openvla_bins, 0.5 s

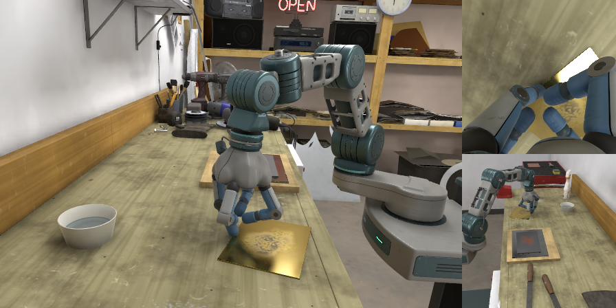R 7 141 651, -12 96 24, 94 18 -28, 2, tips 0 0 158, 21 0 124, 0 21 125, -21 0 124. Camera 337, 4 -96 -28

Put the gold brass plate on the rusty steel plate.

168 137 104 133 110 116 1 128 128 127 128 128 128 128 128 128 128 128 128
